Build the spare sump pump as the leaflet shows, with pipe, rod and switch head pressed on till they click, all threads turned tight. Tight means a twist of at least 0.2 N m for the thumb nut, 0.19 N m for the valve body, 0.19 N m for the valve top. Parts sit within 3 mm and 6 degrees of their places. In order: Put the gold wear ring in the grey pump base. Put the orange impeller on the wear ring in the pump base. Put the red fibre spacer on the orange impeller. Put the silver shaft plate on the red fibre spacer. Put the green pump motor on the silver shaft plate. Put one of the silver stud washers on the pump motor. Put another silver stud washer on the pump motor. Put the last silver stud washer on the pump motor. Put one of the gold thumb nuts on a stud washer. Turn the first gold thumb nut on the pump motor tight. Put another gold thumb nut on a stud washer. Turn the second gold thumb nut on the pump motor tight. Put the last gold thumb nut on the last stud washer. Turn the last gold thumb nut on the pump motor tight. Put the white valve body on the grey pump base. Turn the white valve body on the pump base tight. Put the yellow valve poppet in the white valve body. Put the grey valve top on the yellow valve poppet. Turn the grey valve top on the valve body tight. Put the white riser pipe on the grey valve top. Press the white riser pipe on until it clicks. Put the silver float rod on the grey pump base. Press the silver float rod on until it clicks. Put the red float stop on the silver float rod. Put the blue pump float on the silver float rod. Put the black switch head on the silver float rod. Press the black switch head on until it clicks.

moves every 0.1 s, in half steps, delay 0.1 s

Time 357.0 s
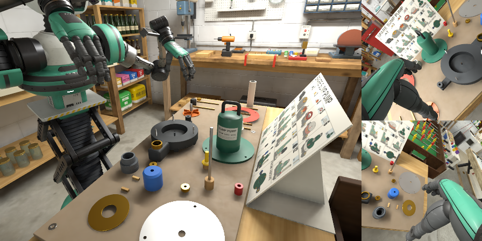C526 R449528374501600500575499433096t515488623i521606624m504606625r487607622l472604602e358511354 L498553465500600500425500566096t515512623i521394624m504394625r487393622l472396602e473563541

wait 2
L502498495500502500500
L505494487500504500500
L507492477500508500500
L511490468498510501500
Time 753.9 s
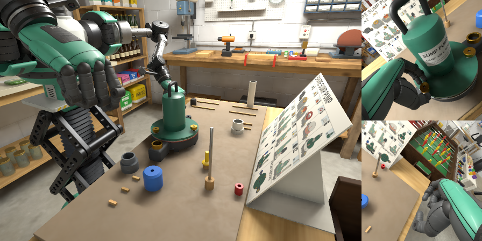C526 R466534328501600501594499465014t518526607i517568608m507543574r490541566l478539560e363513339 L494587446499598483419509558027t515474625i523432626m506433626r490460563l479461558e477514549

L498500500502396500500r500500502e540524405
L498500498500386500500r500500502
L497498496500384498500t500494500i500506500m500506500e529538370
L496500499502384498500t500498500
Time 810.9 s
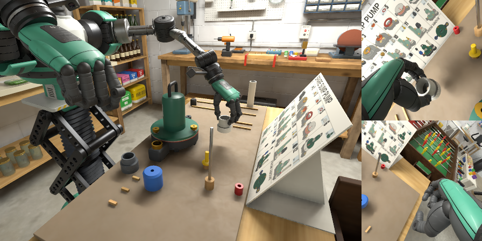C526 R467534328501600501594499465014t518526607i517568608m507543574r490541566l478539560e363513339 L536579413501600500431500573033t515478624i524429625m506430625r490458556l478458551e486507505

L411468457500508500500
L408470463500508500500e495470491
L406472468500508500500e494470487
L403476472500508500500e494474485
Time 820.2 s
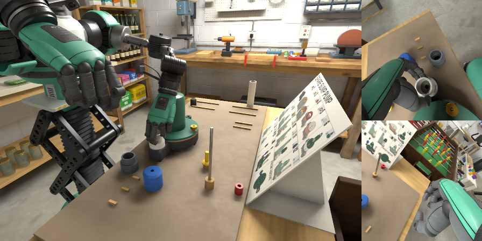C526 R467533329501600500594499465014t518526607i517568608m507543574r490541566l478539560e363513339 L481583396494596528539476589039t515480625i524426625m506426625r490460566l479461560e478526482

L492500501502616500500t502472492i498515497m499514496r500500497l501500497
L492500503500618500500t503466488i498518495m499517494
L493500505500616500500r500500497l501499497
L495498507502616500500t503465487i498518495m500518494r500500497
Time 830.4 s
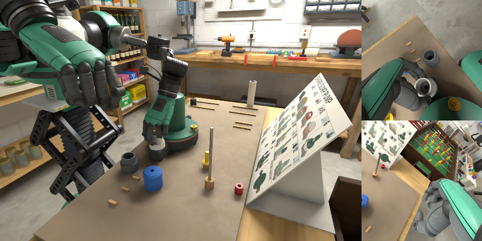C526 R467534328501600501594499465014t518526607i517568608m507543574r490541566l478539560e363514339 L481584396503596529564476573037t515479625i524427625m506427626r490460566l479461559e476527478

L490500503500616500500t503465488i498518495m500518493
L493498507500616500500r500500497l501500497e439478418
L493498507502616500500t504465488i498517496m499518494r500500497
L495498507502616498500l501499498
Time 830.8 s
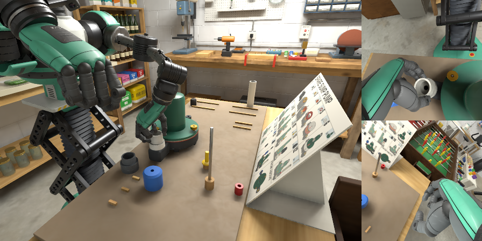C526 R467534328501600501594499465014t518526607i517568608m507543574r490541566l478539560e363513339 L480585397523596516597477499035t513479624i524429625m506428625r491460562l479461555e464524461

L497498507502616498500r500500497l500500498
L499498508502616498500t504469490i499514496m500514495l500500498
L501498508500616498500t501486497i499506499m500506498r500500499l500500499e518484511
L501498508500610498500t499500500i500499500m500499500r500500502l500500501e532478522
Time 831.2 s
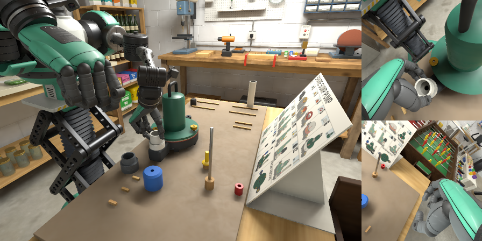C526 R467534328501600501594499465014t518526607i517568608m507543574r490541566l478539560e363513339 L480585397527596492562476425036t515480625i524429625m505428625r491460559l479460553e462522458

L501498504502538498500t499501500m500499500r500500502
L498498498500446500500t499501500i500499500m500498500
L497500494500398500500t500501500i500498500m500497500
L499502494500386500500t501503500i500495500m500495500l501500501
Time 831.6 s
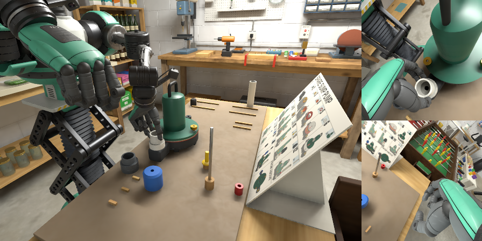C526 R466534328501600501594499465014t518526607i517568608m507543574r490541566l478539560e363513339 L480584397529596498574476437040t513483625i524428625m505426625r491460561l479460555e460522457

L501500494500384500500t501503499m501497500r500500502l500500502
L503500495498384500500t501501499e535506533
L504500497498384500500t501499500l500500502
L506500497498384500500r499500502l500500502
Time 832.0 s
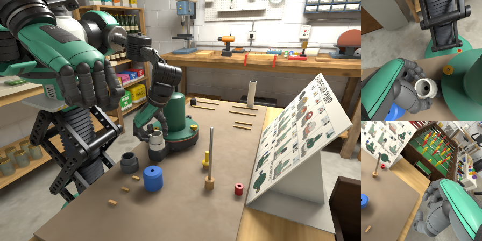C526 R466533328501600501594499465014t518526607i517568608m507543574r490541566l478539560e363513339 L480584397520596521596476515046t514485624i524423625m506423625r491460563l479461557e466524463

L506500497498384500500e567514583
L506498499498384500500t500498500i500501500m500502500r499499503l500500502
L506498501498384500500t500495500i500505500m500505500
L504498501498392500500e542498581
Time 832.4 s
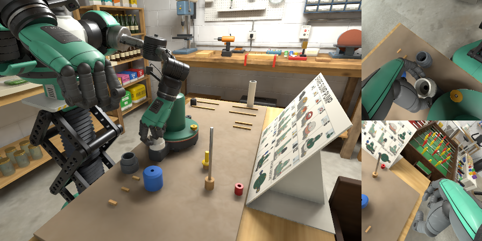C526 R467534328501600501594499465014t518526607i517568608m507543574r490541566l478539560e363513339 L481584396497595530550476583042t515482624i524425625m506425625r490460566l479461559e478527481

L500498500498464500500t500495500i500505500m500505500
L496500501500554500500t501500500i500505500m500499500
L494500501502602500500t501491498i499505499m500506498r500500499
L492500501502614500500t501477494i499510498m500512496r500500497l500500498
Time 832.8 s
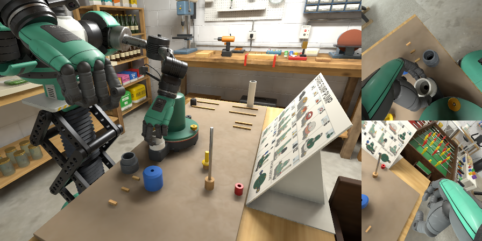C526 R466534328501600501594499465014t518526607i517568608m507543574r490541566l478539560e363513339 L480584396503596529564476573038t516480625i524428626m506426625r490460566l479461559e476527478

L492500503500616500500t502465488i498516496m499517494l501500497
L495498505500616500500t502465488i498516496r500500497e437480418
L495498505500616500500t502464487i498516495m499517494r500500497l501499498
L495498505502616498500l501500498
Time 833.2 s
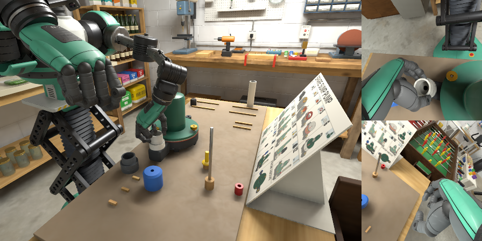C526 R467534328501600500594499465014t518526607i517568608m507543574r490541566l478539560e363513339 L480585397523596516597477499034t515478624i523430625m505428625r490460562l479460556e464524461

L495498505502616498500r500500497l500500498
L497498505502618498500l500500498e491486491
L499498504500618498500i498515496m500516495r500499497l500500498
L499498506500612498500
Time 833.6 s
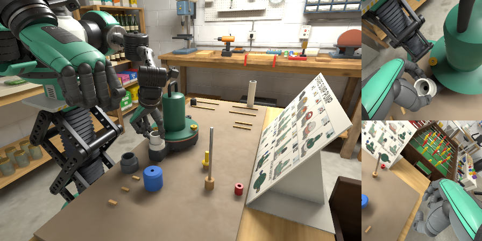C526 R467534328501600501594499465014t518526607i517568608m507543574r490541566l478539560e363513339 L480585397527596492562476425034t516479624i524430625m505428625r490460559l479460554e462522458

L499498504500576498500t501465488r500499498l500499498
L496498503500532500500
hold
Lt500464487r500499499l500499499
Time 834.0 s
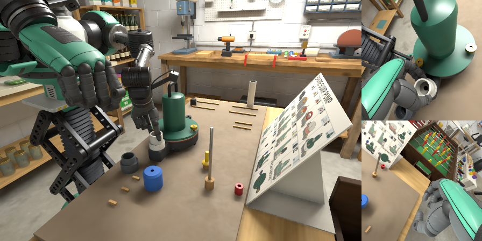C526 R467534328501600501594499465014t518526607i517568608m507543574r490541566l478539560e363513339 L480585397523596484533477409034t516479624i523430625m506428625r490459557l478459552e465521461

L494498501500500498500t500469490i499513497m500514496
Lt500487497i500506499m500506498
Lt500501500i500499500m500499500r500501501l500501501
Lt500501500
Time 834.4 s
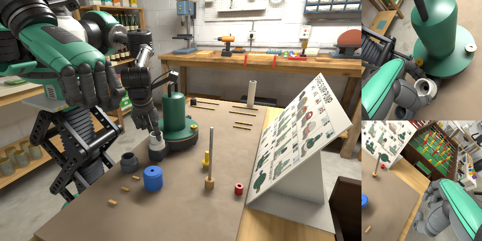C526 R467534328501600501594499465014t518526607i517568608m507543574r490541566l478539560e363513339 L480585397523596484533477408036t516480624i524430625m506428625r490458557l478458551e464521460

Lt500501500i499498500m500498500
L498498500t499501500i500498500m500497500
Lt499503499i500495500m500495500
Lt498503499m500497500r500500502l501501503
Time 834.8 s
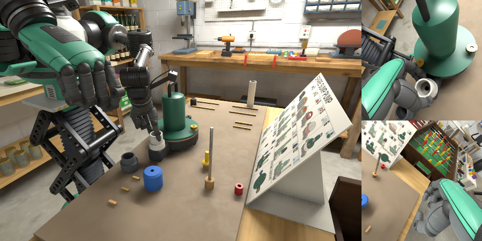C526 R466534328501600501594499465014t518526607i517568608m507543574r490541566l478539560e363513339 L480584397524596484533477408043t517483625i524427625m506424625r490459558l478459552e464521461

L500498500498498500500t498502500r500499504l501501504
L498500498498462500500t499499500r500501506l501501503
L495502495500414500500e470508478
L495502495500390500500r500501504l500500502
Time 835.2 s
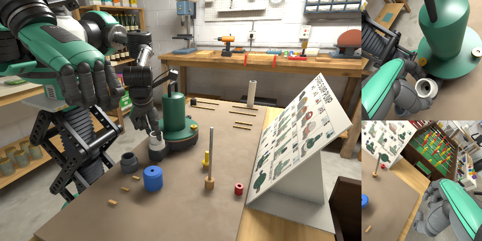C526 R466533328501600501594499465014t518526607i517568608m507543574r490541566l478539560e363513339 L479585397527596491559476423046t515484624i524424625m506423625r490460563l479461556e462522458

L499498494500386498500m501500500
L501500496500386500500
L503500495498386500500t500499500r500500501l500500502
L504500497498386500500e559510556
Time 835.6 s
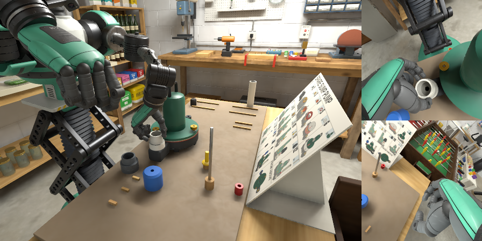C526 R466534328501600501594499465014t518526607i517568608m507543574r490541566l478539560e363513339 L479585396524596516597476494046t514485624i524424625m507423625r490460566l478461558e463524460

L506500497498384500500t501498500
L506498497498384500500l501500501
L506498499498386500500t501498500i500501500m500502500e560510588
L506498501498386500500t500499500i500504500m500505500
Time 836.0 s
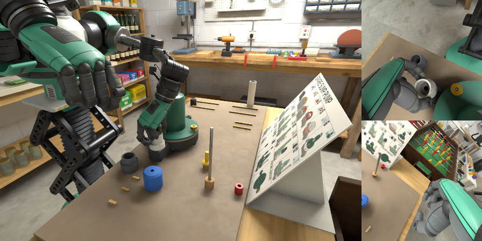C526 R467534328501600501594499465014t518526607i517568608m507543574r490541566l478539560e363513339 L480585396504595530567476570045t515483624i524424625m507423625r490460566l479461560e475527476

L504498501498390500500t500500501
L498500502498462500500t500501500i500504500m500505500
L496500501500554500500i500504500m499500500e482498464
L494500499502604500500t500496499i500501500m500503499
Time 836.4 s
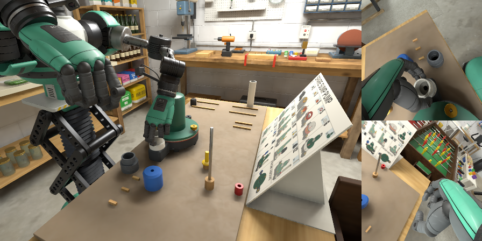C526 R467533329501600500594499465014t518526607i517568608m507543574r490541566l478539560e363513339 L480584396496596529547476585041t515484624i524428625m506426626r490460566l479461560e478527482

L492500501502616500500t501482497i499507499m500509498r500499498l500500498
L493500505500616500500t502469492i499513497m500515495r500500497
L493498505500616500500t502465489i498515496m499516495l500500497
L495498505500616500500m499516494r500500497
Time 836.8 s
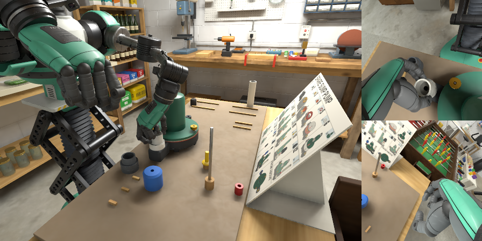C526 R467534328501600501594499465014t518526607i517568608m507543574r490541566l478539560e363513339 L480585397519596521595476519035t516480624i524431625m506429625r490460564l479461557e467525465

L495498505502616500500t502464488i498516496m499518494r500500497l501500498e448480447
L495498505502616498500r500500497l501499498
L497498505500616498500r500500497l501499498
L496496503500616498500
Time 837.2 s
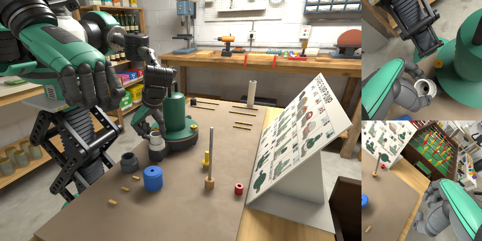C526 R467534328501600501594499465014t518526607i517568608m507543574r490541566l478539560e363514339 L480585397528596499577477441034t517480624i523431625m505429625r491460560l479460555e461523458

L498498502500614498500t500464488m500517494r500500497l500500498e523480517
L496498501500578498500
L494498501500532498500r499499498l500500498
hold
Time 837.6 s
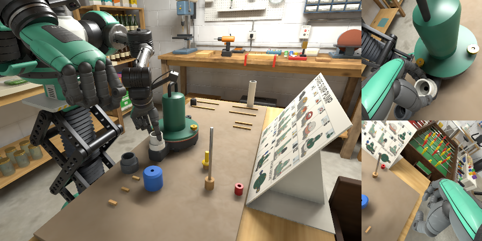C526 R467534328501600501594499465014t518526607i517568608m507543574r490541566l478539560e363513339 L480585397523596484533477409034t517480624i524431625m506429625r491460558l479460553e464520461

hold
Lt499469490i499513496m500514495r500499499l500499499
Lt499487497i499505498m500506498
Lt500501500i500499500m500499500r500501500l500500501
Lt500501500r500501501l500501501
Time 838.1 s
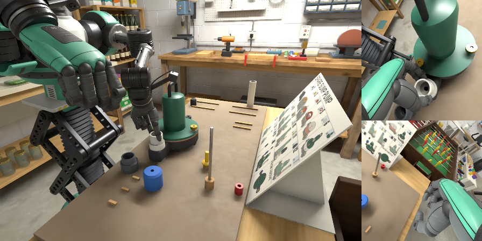C526 R467534328501600501594499465014t518526607i517568608m507543574r490541566l478539560e363513339 L480585397523596484533477409036t517481624i524431625m506429625r490459557l478459551e464520461

Lt500501500i500498500m500498500
Lt499501500i500498500m500497500
Lt498503500i499495500m500495500
L500498500t497502500i500494500r500500503l501501503
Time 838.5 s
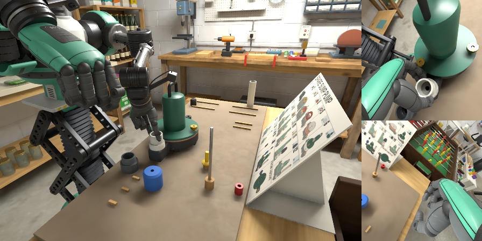C526 R466534328501600501594499465014t518526607i517568608m507543574r490541566l478539560e363513339 L479585397524596484533476409042t518484625i524428625m506426625r490460558l478460552e465520461

Lt497500500i500496500r500501504l501501504
Ll500501503
L500500500500498500500t499498500r500499504l500500502
L497500496500462500500r500499504l500500502
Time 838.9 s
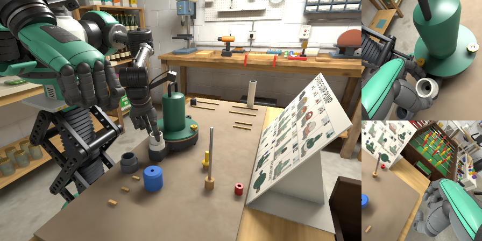C526 R466534328501600501594499465014t518526607i517568608m507543574r490541566l478539560e363513339 L479585397524596483533476409046t515485625i524423625m506423625r490461561l478461556e465520461

L495500493500416500500l501501502
L497500492500390500500l500500502
L499502494500384500500r500500501l500500502
L501502496498384500500e514506512
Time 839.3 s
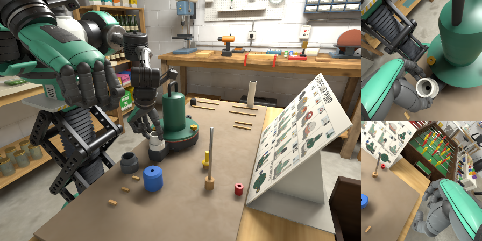C526 R466534328501600501594499465014t518526607i517568608m507543574r490541566l478539560e363513339 L479585396529596501581477446046t515484625i524423625m506423625r490460565l478461558e459523456

L501500496498384500500
L504498497500384500500
L504500497498386500500t501497499e568514575
L506498497498386498500
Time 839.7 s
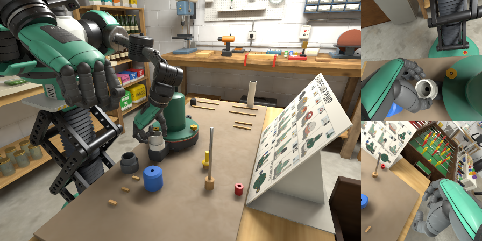C526 R467534328501600501594499465014t518526607i517568608m507543574r490541566l478539560e363513339 L479585396517596524593476527047t514485625i524423625m506423625r490460566l478461560e469525467

L506498499498384500500t502497499
L504498499498384500500t502498500e554504591
L502498502498388500500t501499500i500501500m500502500
L500498502498424500500t500500501i500505500m500505500
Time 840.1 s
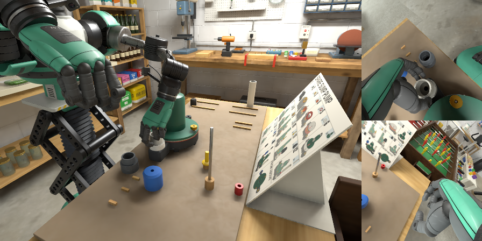C526 R467534328501600501594499465014t518526607i517568608m507543574r490541566l478539560e363514339 L480585396494595529540475588045t515483624i524423625m506423625r490460566l478461560e480526485

L500498500498468500500t500501500
Li500505500m500505500
Li500505500m501500500
Li500505500
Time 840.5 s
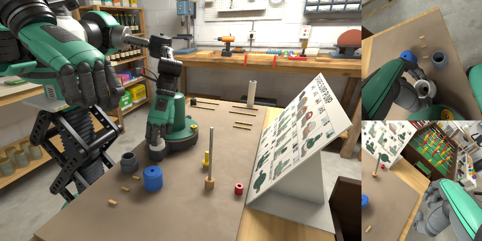C526 R466534328501600501594499465014t518526607i517568608m507543574r490541566l478539560e363514339 L480585396487596526517476596041t515484624i524429625m506428626r490460566l478461560e481526488

Li500505500m500499500
Lt500497500i500501500m500502500
Lt501487498i499505498m499507498r500500499l501500498
Lt501483498i499508498m500509498r500500497
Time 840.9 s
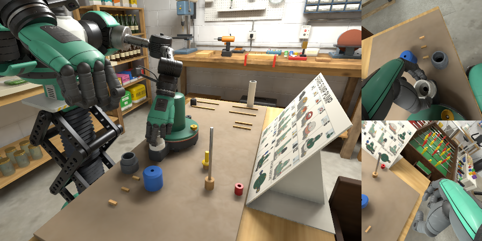C526 R466534328501600501594499465014t518526607i517568608m507543574r490541566l478539560e363514339 L480585396487596526518476595037t515482624i524431625m506428625r490460565l478461559e481526488

L500500502500502500500t501481497i499510498m500509497l501499497
L498498500500532500500t501478495i499511497m500511496r500500497
L496500501500568500500t501477495i498512497m499512496r500500497l501500497
L496500501500588500500t501475493i498513496m499513495l500500498
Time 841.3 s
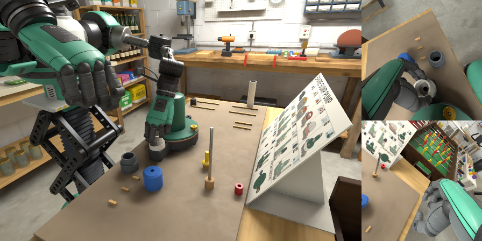C526 R466534329501600501594499465014t518526607i517568608m507543574r490541566l478539560e363514339 L480585396494596528541476588035t516481624i524433625m506429625r490460562l479460556e479527484

L496500501502592500500t501471492i498514496m499514495r500500497l500500498e461492431
L496500501502594500500t501468490i498516495m500516494r500500497l500500498
L496498501500592500500t500467489l500499498
L496498499500562500500r500499498l500499498
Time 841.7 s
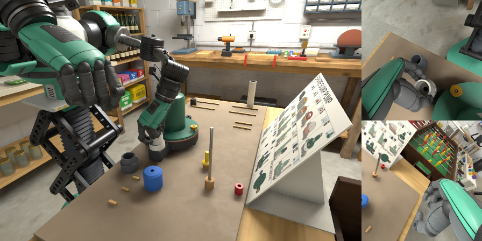C526 R466534328501600500594499465014t518526607i517568608m507543574r490541566l478539560e363513339 L479585396513596525588477542033t520480624i524433625m505430625r491460558l479460553e471526469

L496498499500526498500t495468489
hold
Lt492467489r499499499l500499499
L498498498502502500500
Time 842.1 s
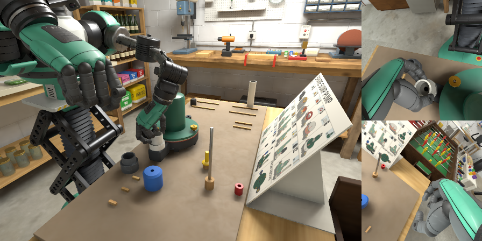C526 R467534329501600501594499465014t518526607i517568608m507543574r490541566l478539560e363513339 L479585396515596523592477533033t522480624i524433625m505430625r490459557l479459552e469526467

L496498499502530498500t491467489r499499499
L496498501502560498500
L496498499502552498500t490467489m501514495r500499499
L495498497502524498500
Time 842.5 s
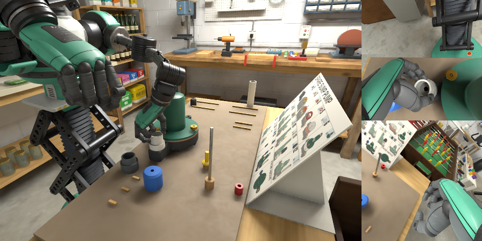C526 R466533329501600500594499465014t518526607i517568608m507543574r490541566l478539560e363513339 L479585397521596518597478506032t523480624i524434625m506431624r490458556l478458551e465525462

L497498496502508498500t487468488r500499499
Lt486467489i498514496
Lt487472491i498512496m500511496
Lt494488498i499505499m500505499
Lt500501500i500499500m500500501
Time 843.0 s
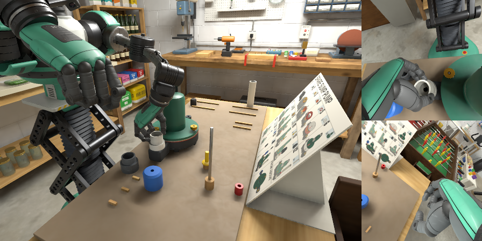C526 R467533329501600500594499465014t518526607i517568608m507543574r490541566l478539560e363513339 L479585397521596518597478504032t523480624i524434625m506431624r490457556l478458551e465525462

Lt500501500m500499500
Lt499501500i500498500m500498500
Lt498501500i500498500m500497500
Lt497503500i500495500m500495500r500501501
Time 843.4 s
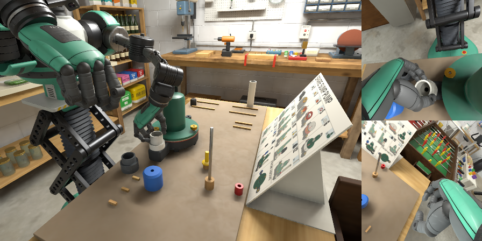C526 R466534328501600501594499465014t518526607i517568608m507543574r490541566l478539560e363513339 L479585397522596518597477503037t526483624i524432625m506429625r490457556l478458551e464525461

Lt492505500i500490500m500493500r500501502l500500503
Lt489504499r500502506l500501503
Lt490502499l501502506
L500500500t496499500r500501503l500501503
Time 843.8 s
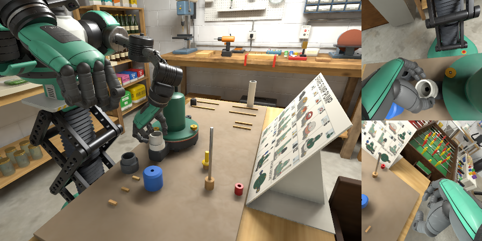C526 R466534328501600501594499465014t518526607i517568608m507543574r490541566l478539560e363513339 L479585396522596518597477503050t517487624i524422625m506422625r490459560l478459554e464525461

Lr500501503l500500503
Lt501498501m500499501r500501503l500500502
Lr500500502
Lr500500502
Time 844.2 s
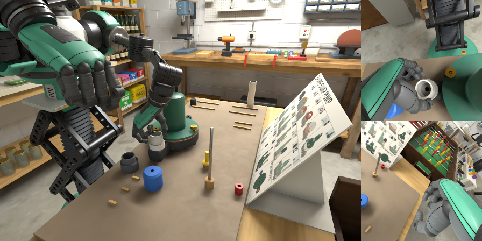C526 R466534328501600501594499465014t518526607i517568608m507543574r490541566l478539560e363513339 L479585396523596518597477503050t515486624i524422625m506421625r490460564l478460558e464525461

L500500500500498500500t500498500i500501500m500502500r500499502l501501502
L504500499500474500500t501494499i499502500m500503499l501501501
L508500497498442500500t501484497i499507499m500508498r500499499l501500499e533502533
L510500497498426500500t502475495i499512499m500511497r500500497l500500497e544504548
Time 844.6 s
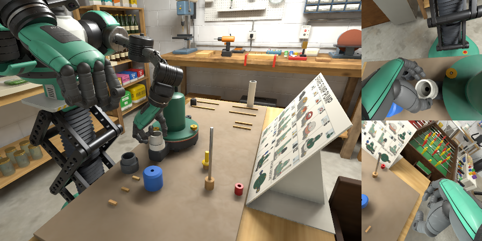C526 R466534328501600501594499465014t518526607i517568608m507543574r490541566l478539560e363513339 L479585396520596521596476516046t515484624i524423625m506423625r490460566l479461559e467525464

L506498499500426502500t502479496i499509499m500508498r500500497l501500497e542506552
L500498500500450502500t504478495i499509499m500508498r500500497
Lt509471491i498513497m499512496r500500497l501499498
L496500501498512500500t512472492m499513496l500500498
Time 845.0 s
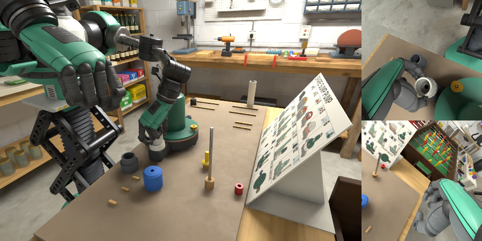C526 R467534329501600501594499465014t518526607i517568608m507543574r490541566l478539560e363513339 L481585396509596528581477554034t508477623i524428625m507426624r490460562l479461556e472526471

L494500501498536500500t513467489i498518495m499518494r500500497l500500498
L494500501500546498500m500518495l500500498
L494500503500550498500m500516495r500499497l500499498
L495500507502552500500l500499498
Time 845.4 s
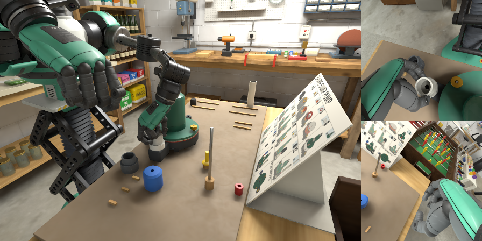C526 R467534328501600501594499465014t518526607i517568608m507543574r490541566l478539560e363513339 L480585395516596523592477533034t515478624i524429625m506430624r490460559l479460554e468525465

L495500509502550500500
L496498511502536500500t500464487i498517496m501512496r500499498l500499499
L498498510
Lt495463487m501510497r499499499l500499499
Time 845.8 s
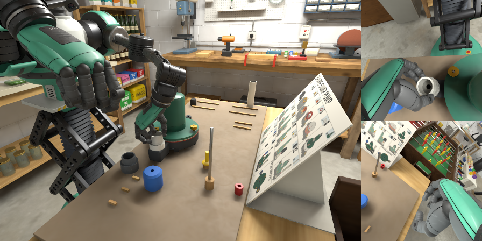C526 R467534328501600501594499465014t518526607i517568608m507543574r490541566l478539560e363513339 L480585395521596517597478507034t522479624i522429625m505432624r490459557l478459552e464524460

Lt494463487r499499499
Lt494468490i500514497m501509497
Lt497487497i500506499m501504499
Lt501501500i501500500m501500500r501501500
Lt500501500i500499500m500499500
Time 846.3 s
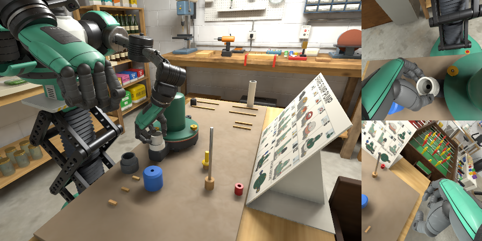C526 R467534328501600501594499465014t518526607i517568608m507543574r490541566l478539560e363513339 L480585395521596517597478507035t522480625i522428625m505432624r490458556l478458551e464524461

Lt501501500i500498500m500498500
Lt501501500i500498500m500498500
Lt501504499i500496500m500496500r500500501l500501501
Lt497506499i501494500m501492500r500502503l500502504
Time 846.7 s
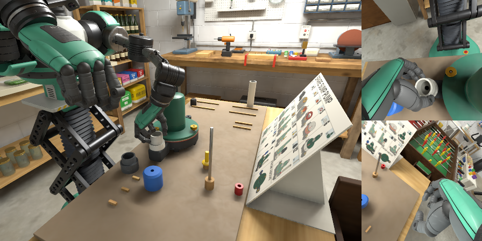C526 R466534328501600501594499465014t518526607i517568608m507543574r490541566l478539560e363513339 L480585396521596518597477505040t522483625i522426625m504428624r491459556l478458551e464524461

Lt495503500i501496501m502491501r499501505l500501503
Lt494501500i501499500m502495501l501501505
Lt496499500i501500500m501499501r499498505l501501504
Lr500499504l501501504
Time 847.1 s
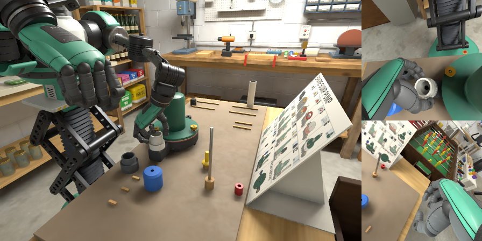C526 R466534328501600501594499465014t518526607i517568608m507543574r490541566l478539560e363513339 L480585396522596518597477505050t517486624i523421625m506420625r490460561l478460556e464524461

Lt499499500
Lr500500502l500500502
hold
Lr500501501
Rt500498503i499503504m500500502 Lr500501501
Rt500490511i500513513m499503517
